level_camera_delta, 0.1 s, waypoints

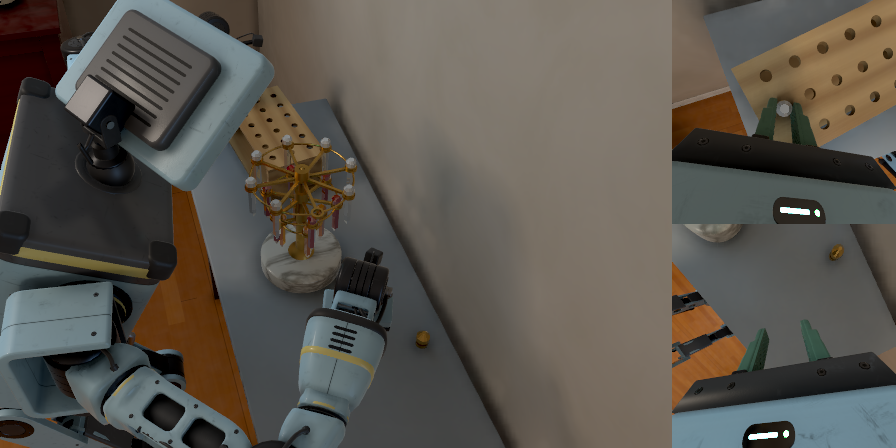R 77 999 659, 1 97 26, 100 0 -7, 45. L -165 1100 1448, 46 88 -9, -20 1 -98, 21. Base. Camera 1220, 3 74 67, 100 -5 0

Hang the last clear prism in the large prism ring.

R500500500500498500500 L500500500500500500480 B500500500
